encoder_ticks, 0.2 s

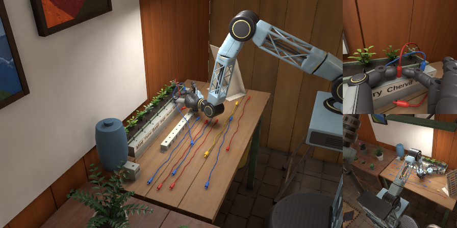R joints -1 61 0 109 25 -78 85, 896 -97 893, 92 -39 -5, -39 -92 1, 11, tips 0 -19 157, 30 112 167, 0 15 159, -30 117 164. Torso joints 509. Base. Camera 168 1403 1750, 40 -76 -51, -90 -44 -3
2035,2741,2049,3286,2333,1164,3016,11,0,-19,157,30,112,167,0,15,159,-30,117,164,509,0,0,2048

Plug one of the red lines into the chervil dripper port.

2034,2700,2052,3334,2326,1192,3008,23,0,-24,159,30,124,157,0,22,160,-30,125,157,509,0,0,2048
